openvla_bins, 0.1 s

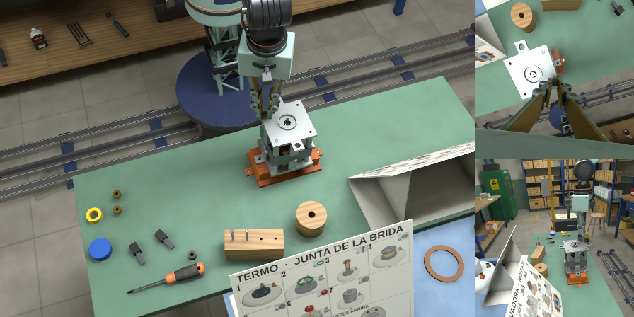R 71 -129 1338, 3 53 85, -99 -13 11, 15. Base. Camera 1286, -3 -53 -85

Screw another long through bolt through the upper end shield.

128 128 128 128 128 128 21 128 128 128
